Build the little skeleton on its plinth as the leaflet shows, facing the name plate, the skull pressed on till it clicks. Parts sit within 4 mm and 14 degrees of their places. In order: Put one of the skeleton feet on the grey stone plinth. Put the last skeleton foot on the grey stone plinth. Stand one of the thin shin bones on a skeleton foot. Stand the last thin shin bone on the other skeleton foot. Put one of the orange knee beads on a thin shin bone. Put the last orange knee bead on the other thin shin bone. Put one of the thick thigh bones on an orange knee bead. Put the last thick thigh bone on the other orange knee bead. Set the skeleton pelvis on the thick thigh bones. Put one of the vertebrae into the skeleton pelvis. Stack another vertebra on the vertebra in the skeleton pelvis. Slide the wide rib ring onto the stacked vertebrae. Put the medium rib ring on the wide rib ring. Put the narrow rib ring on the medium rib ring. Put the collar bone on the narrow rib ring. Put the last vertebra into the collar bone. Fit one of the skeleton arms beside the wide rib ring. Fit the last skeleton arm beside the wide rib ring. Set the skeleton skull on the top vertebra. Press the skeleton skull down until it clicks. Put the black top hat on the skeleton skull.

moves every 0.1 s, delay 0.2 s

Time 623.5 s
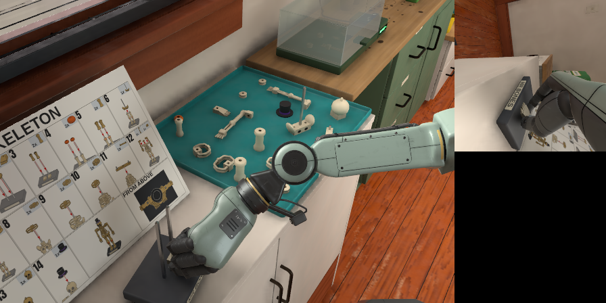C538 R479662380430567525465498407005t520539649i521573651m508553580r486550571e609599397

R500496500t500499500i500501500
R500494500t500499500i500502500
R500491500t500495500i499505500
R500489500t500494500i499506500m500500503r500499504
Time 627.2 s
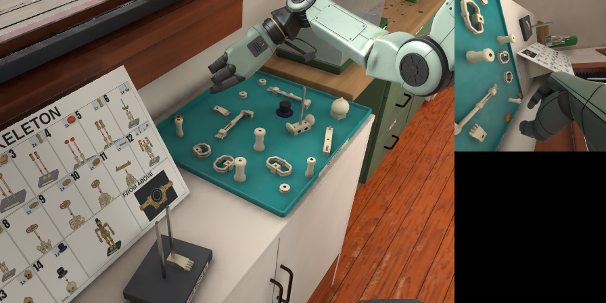C538 R495642497439571535450499414017t519531649i521582650m507552589r486548580e586590432

R501524528500502499500
R501527520
R500526513501502499500
R500520505
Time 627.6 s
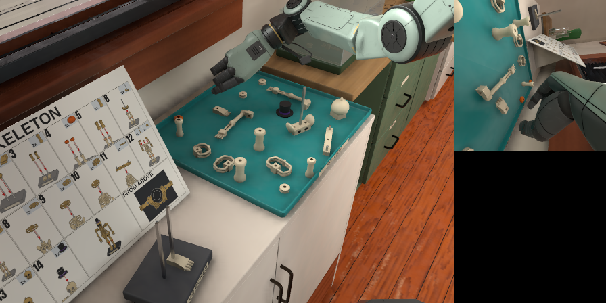C538 R496654510440572536448499415017t519531649i521582650m507552589r486548580e581583446

R500512499
R500506498
hold
hold
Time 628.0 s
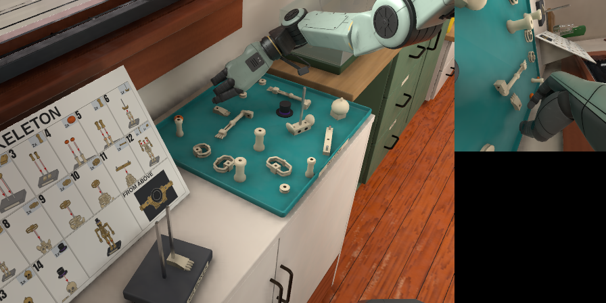C538 R496660511441572537446500416017t519531649i521582650m507552589r486548580e579580449

R499502494
R499505488
R499509486500500499500
R499512488
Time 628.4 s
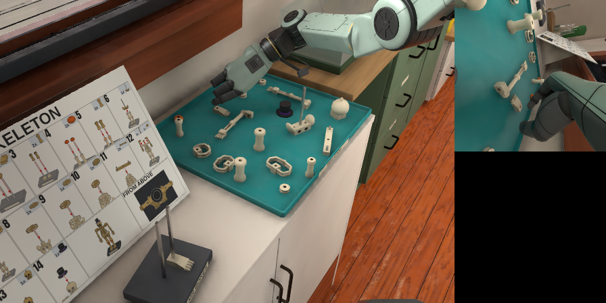C538 R495661509441572537446500416017t519531649i521582650m507552589r486548580e580582446

R499512494
R500511498
hold
hold
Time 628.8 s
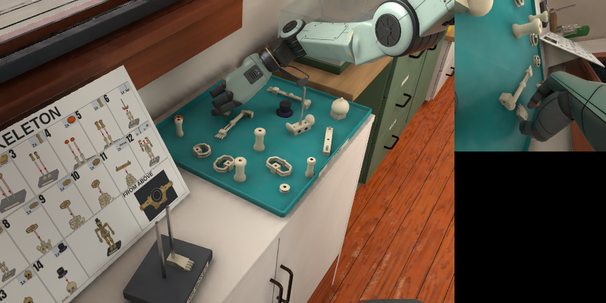C538 R495666505442572537446500416017t519531649i521582650m507552589r486548580e579582446

hold
R500500500
hold
Rt500502500i500499500
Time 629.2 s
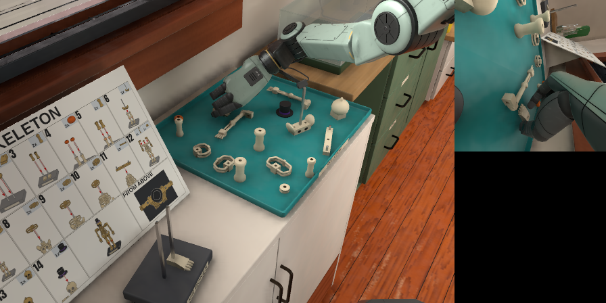C538 R495666505442572537446500416017t519531649i521582650m507552589r486548580e579582446

Rt500505500i500496500
R500501500
R500502500t500505500i500495500
R500502500t500504500i500495500
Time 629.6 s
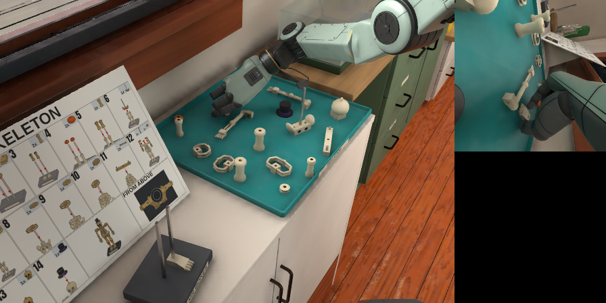C538 R495667506442572537446500416012t520535649i521579650m507552589r486548580e579582446

Rt500504500
R500501500t500504500i501494500
R500496500t500504500i501493500
R500491500t500504500i501493500
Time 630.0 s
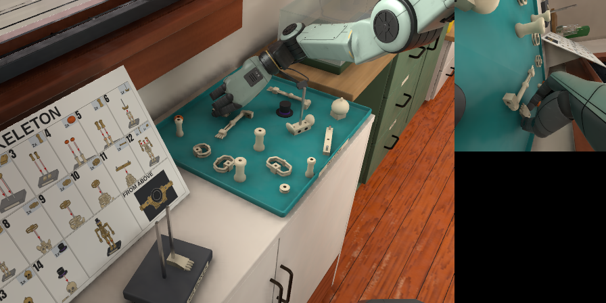C538 R495667506441572537446500416006t520539649i521576651m507552589r486548580e579581447

R500484500t500503499i500497499
R501481499t500507497i501494497m500500498r500500498
R501484500t501511496i502490496m501500496r501500496
R500489500
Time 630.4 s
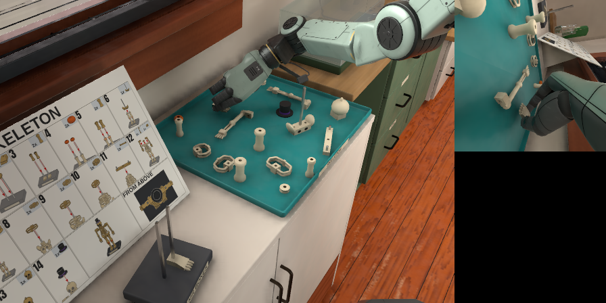C538 R495661505442572537446500416004t520540649i521573651m507552589r486548579e581584443

R499495500i501490497m500500496r500500496
Rt501509498m500500496r500500497
Rm500500496r500500497
Rm500500496r500501497
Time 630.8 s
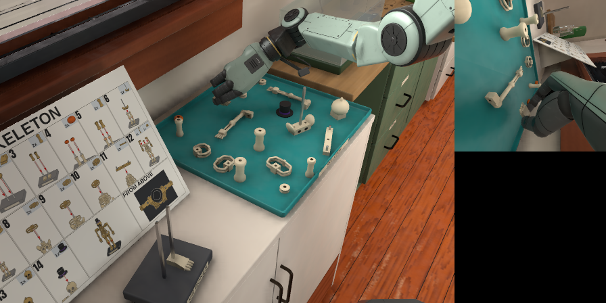C538 R495658506442572537446500416003t520541648i521573650m508553584r487548574e582585441

R500499500
R500494497m500500496r500501497
R499488493
R496482485m500501497r500501497
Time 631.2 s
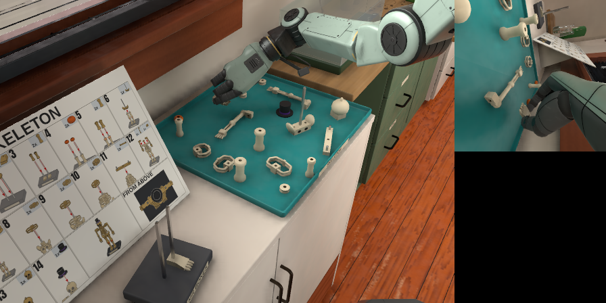C538 R495657505442572537446500416003t520541648i521573650m508553580r487549571e582586441

R494478477500499500500
R493475468499498500500
R491473463499498501500m500501499r500502499
R490474459
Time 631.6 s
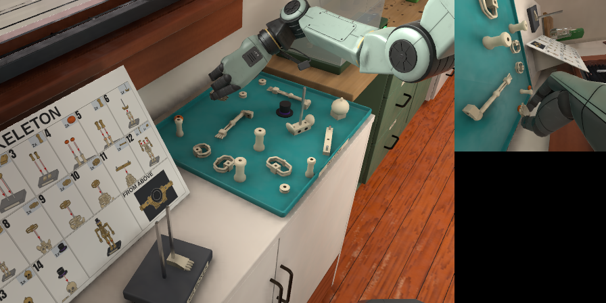C538 R493647495442573536448500415003t520541648i521573650m508554577r487550568e585590431

R490475457500498501500
R490476456
R490477456499498500500
R489479455499498500500
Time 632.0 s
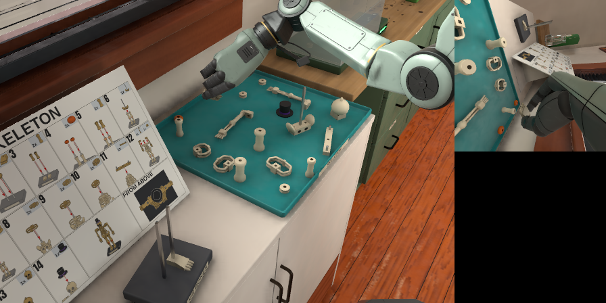C538 R489636476440572535449500414004t520541648i521573650m508554576r487552567e589595418

R489481454499498501500
R489483454499498501500
R489483453499498501500
R489485453500498501500
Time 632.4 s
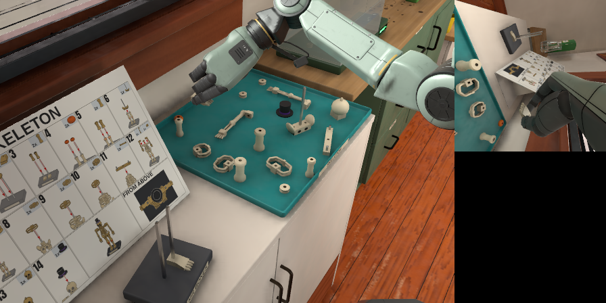C538 R484627456440573533451499413004t520541648i521573650m508554576r487552567e593597409

R489487453500497500500
R489489452
R489490451499498501500
R489492451499498501500
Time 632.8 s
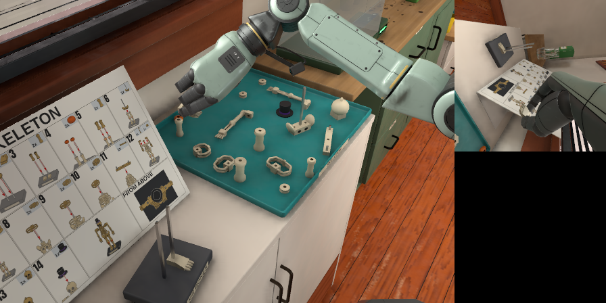C538 R480621435439573532453500412004t520541648i521573650m508554576r487552567e597598403

R489494451499498501500
R489496451499498500500
R489497451499498500500
R488500451499497501500
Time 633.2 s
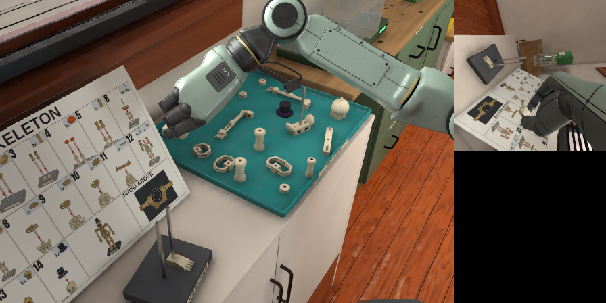C538 R475618412438573530455499411004t520541648i521573650m508554576r487552567e599598400

R489502451
R489504452499498501500
R489506454499498500500
R491508461499498500500
